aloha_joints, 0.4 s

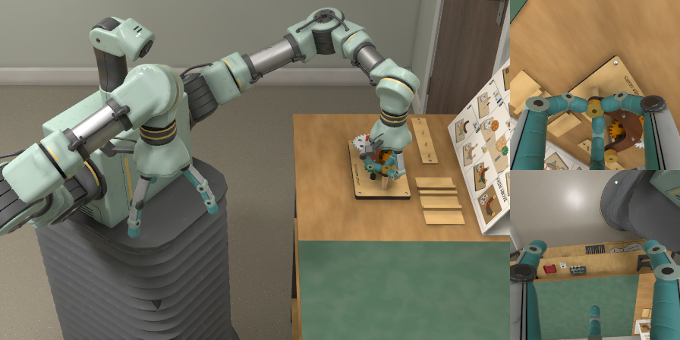R joints 141 40 -92 104 -96 139 109, 333 -189 311, 0 0 -100, 0 100 0, 142, tips 0 -82 147, 71 41 147, -71 41 147. L joints 124 60 -122 96 -107 105 -156, 475 404 64, 0 0 -100, -89 -45 0, 18, tips 0 17 131, 14 -11 132, -16 -4 131. Torso joints 244. Base. Camera 1037 -872 1163, -47 63 -63, 81 59 -1
[2.165, 1.049, -2.124, 1.674, -1.871, 1.837, -2.717, 0.12, 0.000, 0.017, 0.131, 0.014, -0.011, 0.132, -0.016, -0.004, 0.131, 2.466, 0.696, -1.608, 1.819, -1.671, 2.422, 1.896, 1.00, 0.000, -0.082, 0.147, 0.071, 0.041, 0.147, -0.071, 0.041, 0.147, 0.244, 0.000, 0.000, 0.000]

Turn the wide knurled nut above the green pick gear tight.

[2.165, 1.046, -2.124, 1.671, -1.871, 1.838, -2.719, 0.19, 0.000, 0.022, 0.132, 0.017, -0.015, 0.132, -0.020, -0.006, 0.131, 2.466, 0.695, -1.608, 1.818, -1.672, 2.421, 1.896, 1.00, 0.000, -0.082, 0.147, 0.071, 0.041, 0.147, -0.071, 0.041, 0.147, 0.244, 0.000, 0.000, 0.000]
